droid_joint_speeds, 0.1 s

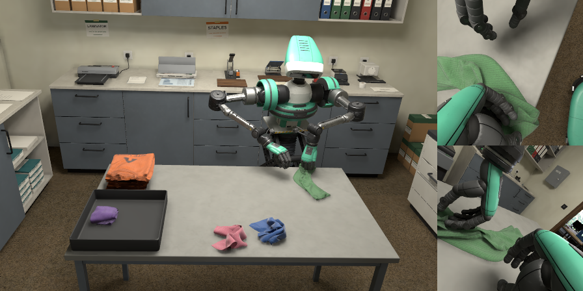R joints 18 91 -29 126 78 -17 0, 473 -236 59, 28 21 -94, 75 57 35, 26, tips 15 27 124, 21 67 125, 4 67 125, -13 68 121, -27 70 110. L joints 96 7 -96 82 85 -79 31, 438 -80 32, -38 37 -85, -60 60 53, 17, tips 15 -31 124, 21 -63 126, 4 -63 125, -13 -63 122, -27 -65 110. Torso joints 215. Base. Camera 2064 -1026 1012, -87 23 -44, 24 97 3

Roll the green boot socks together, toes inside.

[0.00, 0.00, 0.00, 0.00, 0.01, 0.00, -0.01, 0.73, 0.000, 0.000, 0.000, 0.000, 0.000, 0.000, 0.000, 0.000, 0.000, 0.000, 0.000, 0.000, 0.000, 0.000, 0.000, 0.01, 0.25, -0.01, 0.40, -0.13, 0.11, 0.18, 0.82, 0.000, 0.000, 0.000, 0.000, 0.000, 0.000, 0.000, 0.000, 0.000, 0.000, 0.000, 0.000, 0.000, 0.000, 0.000, 0.000, 0.000, 0.000, 0.00]
